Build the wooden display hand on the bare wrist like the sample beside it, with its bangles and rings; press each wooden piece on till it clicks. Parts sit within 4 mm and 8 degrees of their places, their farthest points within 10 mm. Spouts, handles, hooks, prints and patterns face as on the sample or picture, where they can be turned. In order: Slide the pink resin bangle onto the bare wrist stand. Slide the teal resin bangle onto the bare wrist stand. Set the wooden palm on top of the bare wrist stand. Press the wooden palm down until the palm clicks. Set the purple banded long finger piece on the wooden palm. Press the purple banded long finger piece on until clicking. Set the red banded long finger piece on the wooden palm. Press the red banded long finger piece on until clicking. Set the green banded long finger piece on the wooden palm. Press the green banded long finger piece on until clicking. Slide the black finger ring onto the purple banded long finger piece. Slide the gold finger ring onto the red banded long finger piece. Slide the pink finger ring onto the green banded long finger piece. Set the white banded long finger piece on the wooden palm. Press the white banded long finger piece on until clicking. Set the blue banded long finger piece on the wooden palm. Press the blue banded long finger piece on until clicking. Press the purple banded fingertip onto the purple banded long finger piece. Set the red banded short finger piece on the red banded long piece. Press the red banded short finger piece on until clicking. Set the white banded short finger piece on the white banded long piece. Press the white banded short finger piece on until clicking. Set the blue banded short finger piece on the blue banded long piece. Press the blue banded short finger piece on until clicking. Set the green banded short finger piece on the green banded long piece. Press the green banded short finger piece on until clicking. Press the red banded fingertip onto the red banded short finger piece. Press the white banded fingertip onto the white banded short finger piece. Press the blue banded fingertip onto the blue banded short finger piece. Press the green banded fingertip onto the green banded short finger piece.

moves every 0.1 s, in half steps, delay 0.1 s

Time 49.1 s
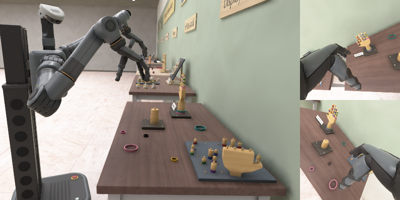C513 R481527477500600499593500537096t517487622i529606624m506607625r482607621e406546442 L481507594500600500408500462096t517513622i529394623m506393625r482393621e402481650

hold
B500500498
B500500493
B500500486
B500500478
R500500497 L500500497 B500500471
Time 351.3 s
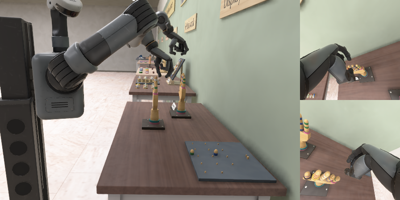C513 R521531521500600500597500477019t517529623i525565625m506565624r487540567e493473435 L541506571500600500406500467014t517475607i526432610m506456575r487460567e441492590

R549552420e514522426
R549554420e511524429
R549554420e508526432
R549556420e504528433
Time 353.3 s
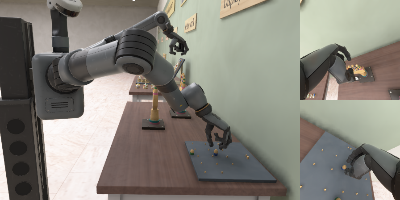C513 R567585448500600500597500476019t517529623i525565625m506565624r487540567e492500388 L541506571500600500406500467014t517475607i526432610m506456575r487460567e441492590

hold
R499508504
R500518508501500499500
R502520507
R501518501t500501500i500497500m500498500
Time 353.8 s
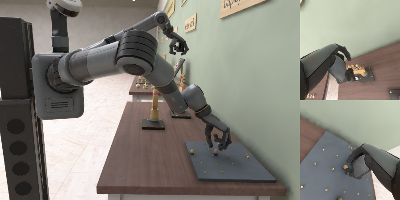C513 R567588450500600500597500476019t517529623i525565625m506565624r487540567e493501389 L541506571500600500406500467014t517475607i526432610m506456575r487460567e441492590

R500520500t500503500i500495500m500496500
R499520501m500496500
R499514501t500503500i500495500m500495500
R500510500t499503500i500495500m500495500
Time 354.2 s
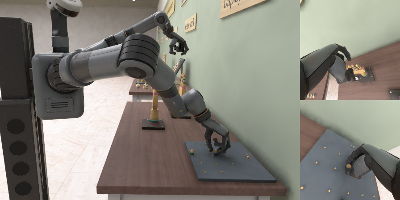C513 R567592450500600500597500476012t517532623i525560625m506561624r487540567e494503389 L541506571500600500406500467014t517475607i526432610m506456575r487460567e441492590

Ri500495500m500495500
Rt500498500i499495500m500498500
Rt501502499i500499499
Rt501507499i500498499m500498499r500500498
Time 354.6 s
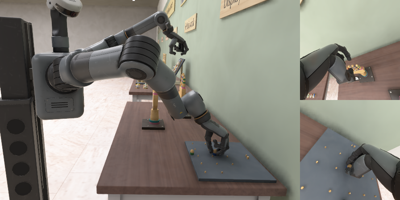C513 R567593450500600500597500476009t517531623i524556625m506557625r487540567e494503390 L541506571500600500406500467014t517475607i526432610m506456575r487460567e441492590

Rt501509498r500500497
R500498500t501506499m500499499
R500494500i500497499m500497499r500500497
R500488500r500500497
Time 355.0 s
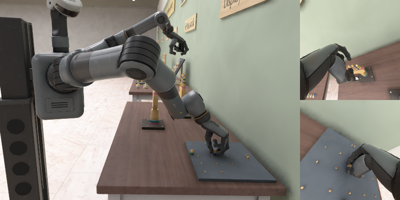C513 R567593450500600500597500476007t517534623i524557625m506558625r487540564e494503389 L541506571500600500406500467014t517475607i526432610m506456575r487460567e441492590

R495470506t500505499
R488450516r500500497e491474498
R479434532e492466503
R468424547
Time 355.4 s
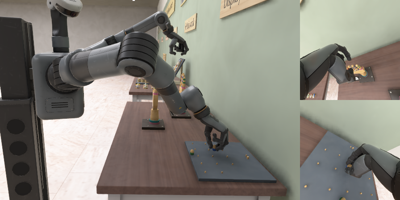C513 R566584452501600500597500476007t517533623i524557625m506557625r487541561e492498389 L541505570500600500406500467014t517475607i526432610m506456575r487460567e441492590

R463420555r500501499
R460420561t501507498i500496499m500497498r500501499
R458424564m500496498r500501498
R455426567t501508498r500501498e503464530
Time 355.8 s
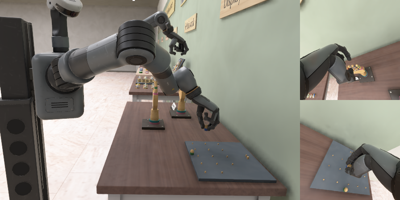C513 R557567464501600500597499476007t517534623i524556625m506557624r487541559e492492392 L541506571500600500406500467014t517475607i526432610m506456575r487460567e441492590

R454428571e504462537
R454432571r500501499e506464541
R451436572r500501499e506466544
R449438573e506468546
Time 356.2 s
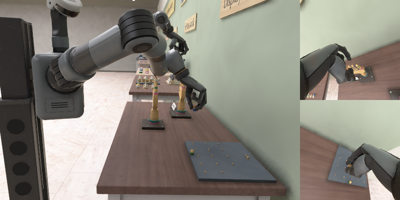C513 R547552480501600500597499476006t517534623i524556625m506557624r486542557e493484401 L541506571500600500406500467014t517475607i526432610m506456575r487460567e441492590

R450442576e505468554
R448444577501500501500e504468558
R447448579e503470562
R445452580e500472568
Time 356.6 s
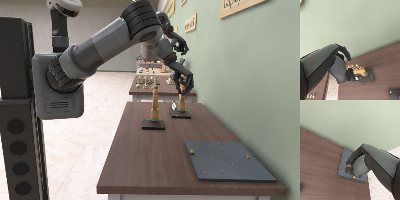C513 R535539496501600501597499476006t517534623i524556625m506557624r486543556e494477414 L541506571500600500406500467014t517475607i526432610m506456575r487460567e441492590

R444458582e496474572
R443462583e494478578
R441468585e491482581
R440476586e487486583
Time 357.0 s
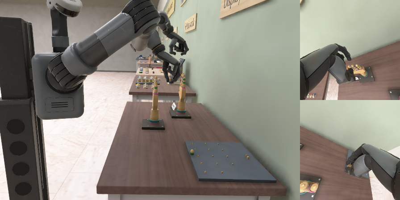C513 R522530514501600501597499476006t517534623i524556625m506557624r486543556e492472430 L541506571500600500406500467014t517475607i526432610m506456575r487460567e441492590

R441488585e485490584
R447500576e485496579
R463516555
R477526534
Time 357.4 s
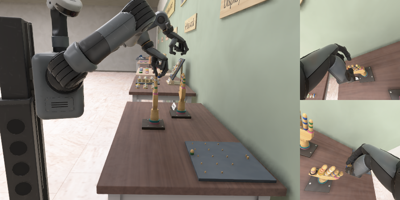C513 R510529532501600500597499476006t517534623i524556625m506557624r486543556e489471447 L541506571500600500406500467014t517475607i526432610m506456575r487460567e441492590

R491518513
hold
hold
hold
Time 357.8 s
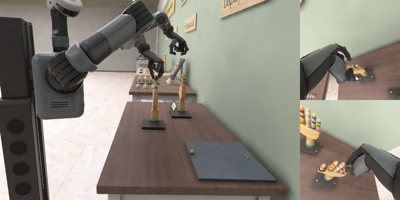C513 R508532535501600501597500476006t517534623i524556625m506557624r486543556e489472449 L541506571500600500406500467014t517475607i526432610m506456575r487460567e441492590

R500500500t501509497i500495498
R503502500t501513496i499493497m500494497
R504504498
R504506498t501509497i500495498m500495498
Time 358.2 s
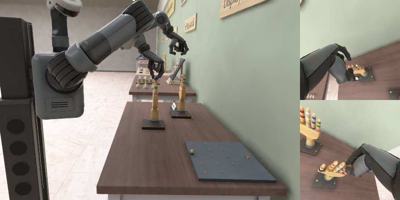C513 R508532535501600501597500476005t517534623i524556624m506557624r486543556e489472449 L541506571500600500406500467014t517475607i526432610m506456575r487460567e441492590

R501508499
R499508499
R499506501
R500506500
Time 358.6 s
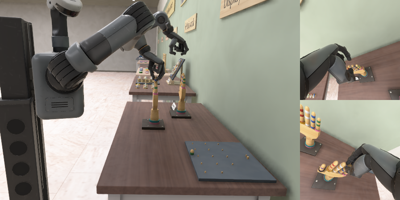C513 R509533534501600501597500476006t517534623i524556624m506557624r486543556e490473449 L541506571500600500406500467014t517475607i526432610m506456575r487460567e441492590

Rt501511497i500494499m500494498
Rt501512496i499494498m500493497
Rt501514496i499493498
Rt502517495i499491497m500491496
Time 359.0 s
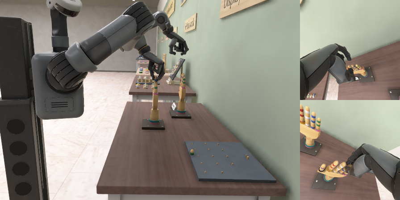C513 R509534535501600501597499476005t517534623i524556625m506557624r486543556e490473449 L541506571500600500406500467014t517475607i526432610m506456575r487460567e441492590

R499506499t503526489i499487494m500487493r500500501
R499510499t504530486i499485493m500485492
R500516500499500501500i499484493m500484492
R500522500r500500499
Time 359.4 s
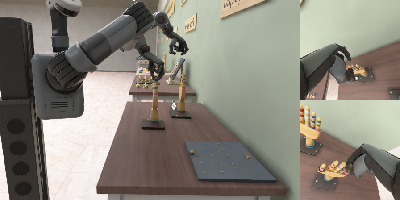C513 R509534535501600501597499476003t517536623i524555624m506557624r486543557e490473449 L541505571500600500406500467014t517475607i526432610m506456575r487460567e441492590

R499528499
R499534499
R500534500
hold
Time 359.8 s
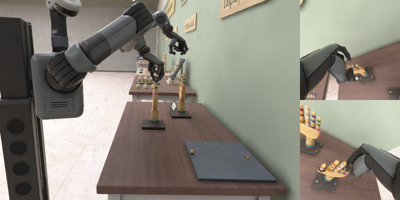C513 R508535535501600501597499476003t517537622i524555624m506557624r486543556e490474449 L540505570500600500406500467014t517475607i526432610m506456575r487460567e441492590

hold
R499514499t503522491i499488495m500488494
R499504499t501508498i500496499m500496499
R500502500t500499500i500501500m500501500
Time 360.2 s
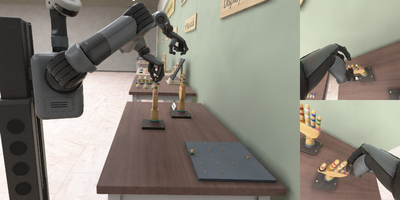C513 R508535535501600501597499476003t517536622i524555624m506557624r486543556e490474449 L541505570500600500406500467014t517475607i526432610m506456575r487460567e441492590

Rt500499500i500501500
R499502499t500499500i500502500m500502500
R499498499t500498500i500502500m500502500
R500482500t500495500i501507500m500506500r500499502
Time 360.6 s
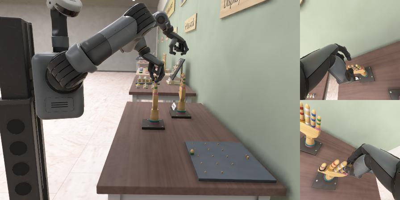C513 R508535535500600501597500476008t517534623i524558625m506559625r486543556e490473449 L541505571500600500406500467014t517475607i526432610m506456575r487460567e441492590

R500464497500498500500t500494500i501508499m500506499r500499505e490484493
R505454486500496500500t500497500r500499505e491480478
R511460470500492500500i500502500m500502500r500499505
R522486447500486500500t500500501m500500501r500499505
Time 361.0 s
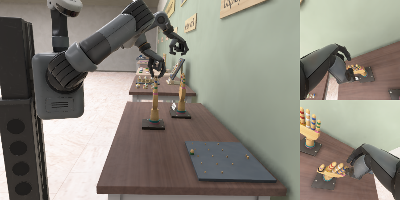C513 R509528533500600500598500478020t517529623i525565624m506565624r487542561e489470444 L541506571500600500406500467014t517475607i526432610m506456575r487460567e441492590

R529512427500482500500r500499505
R536532413500480500500
R537544409500478500500e511520393
R536550411500476500500
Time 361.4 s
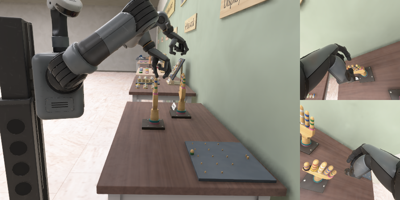C513 R516531516500600500600500492019t517529624i525565625m506565625r487541566e493473423 L541506571500600500406500467014t517475607i526432610m506456575r487460567e441492590

R533552414500474500500
R533556414499474501500
R534558415500472500500
R534560415500472500500e472542404
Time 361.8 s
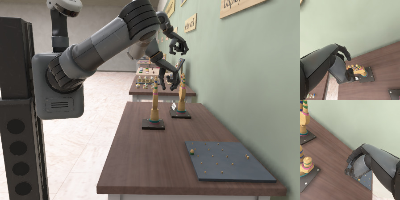C513 R524543497500600500599500512019t517529624i525565625m506565625r487541566e491483399 L541506571500600500406500467014t517475607i526432610m506456575r487460567e441492590

R533560416500472500500e464538412
R532560418500472500500
R532562418500474500500
R532564418500474500500
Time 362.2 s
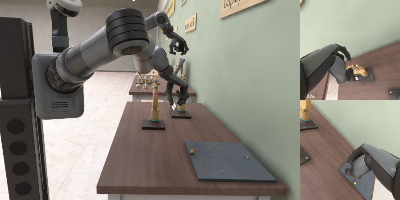C513 R531556479500600500594500534019t517529624i525565625m506565625r487541566e483491381 L541505571500600500406500467014t517475607i526432610m506456575r487460567e441492590

R532566418500474500500
R533566419500476497500
R532566424500476497500
R528568428500478500500
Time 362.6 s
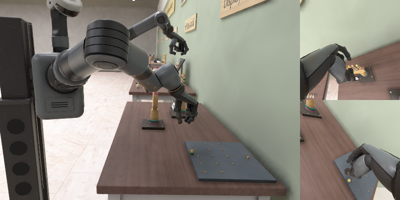C513 R539571461500600500586500551019t517529624i525565625m506565625r487541566e474498371 L541506571500600500406500467014t517475607i526432610m506456575r487460567e441492590

R527564435500482500500
R519554452500486500500
R511542470500490500500
R507524487
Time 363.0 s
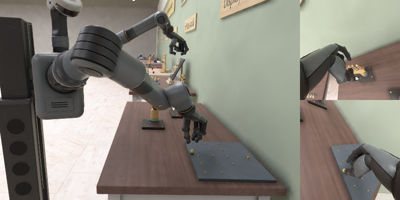C513 R544584449500600500578500562019t517529624i525565625m506565625r487541566e472500369 L541506570500600500406500467014t517475607i526432610m506456575r487460567e441492590

hold
hold
hold
hold
R497508503
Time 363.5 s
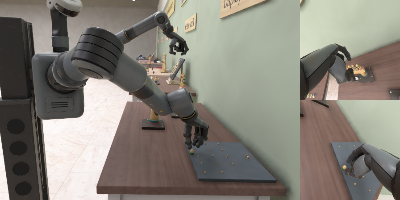C513 R544586448500600500577500563019t517529624i525565625m506565625r487541566e472501369 L541506571500600500406500467014t517475607i526432610m506456575r487460567e441492590

R495516506e507500504
R495518506e509500505
R497516503t500504500i500497500m500497500
R497518500t500506500i500495500m500494500
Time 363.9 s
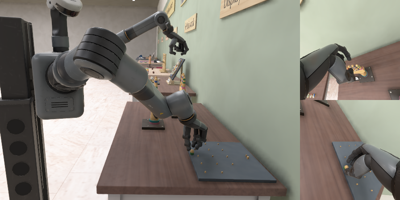C513 R544589449500600500577500563019t517529624i525565625m506565625r487541566e474501370 L541506571500600500406500467014t517475607i526432610m506456575r487460567e441492590

R500516500
R500512500t500506500i500495500m500494500
R500508500t500505500i500495500m500494500
R500506500t500500499i500495500m500499500
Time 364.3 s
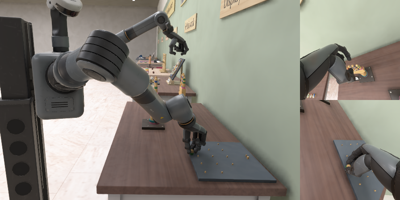C513 R543592449500600500577500563007t517535624i525559625m506558625r487541566e475502371 L541506571500600500406500467014t517475607i526432610m506456575r487460567e441492590

R500506500500502500500t500503499i500499500m500498499
Rt501508498i500498499m500497498r500500499
R499504499t501512497i500498499m500496498r500500497
Ri500497498m500496498
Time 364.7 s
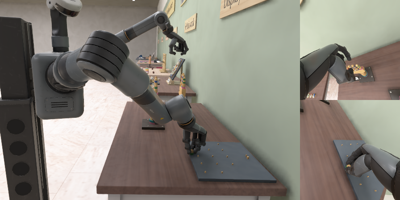C513 R544592449500600500578500563006t517535624i524558625m506557625r487541566e475502371 L541506571500600500406500467014t517475607i526432610m506456575r487460567e441492590

R499502499t501510497r500500497
R500498500i500496498m500495498r500500497
R500490500
R497470506500502500500t500506498i500497499m500496498r500500497
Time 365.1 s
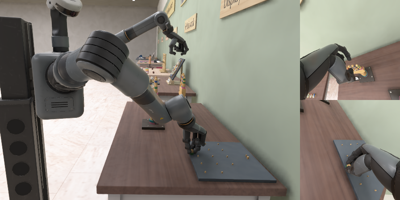C513 R543592449500600500578500562005t517536624i525558624m506558625r487541562e475502370 L541506571500600500406500467014t517475607i526432610m506456575r487460567e441492590

R494450516500506500500r500500497
R486434530500512500500r500501498
R481422545500518500500
R477418555500522500500
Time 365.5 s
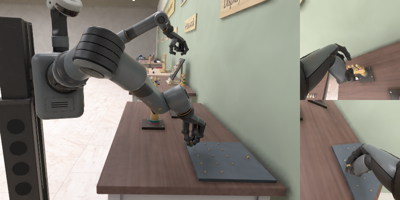C513 R541580454500600500582500557006t517536624i525558624m506558625r487541559e473499370 L541506570500600500406500467014t517475607i526432610m506456575r487460567e441492590

R473418562500524500500t501508498r500501499
R472420566499524501500t501509497i500496499m500495498e527470530
R472422569499526501500r500501498e534464540
R469426572499528501500e540462551
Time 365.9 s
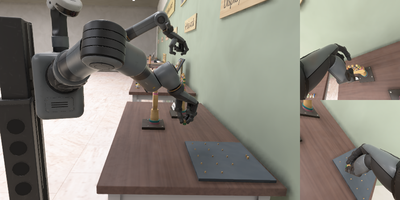C513 R535562467500600500591500541005t517536624i525558624m506558625r487542558e478493376 L541506570500600500406500467014t517475607i526432610m506456575r487460567e441492590

R468430574500528500500
R468432576500526500500
R467436578499528501500
R465440582499528501500
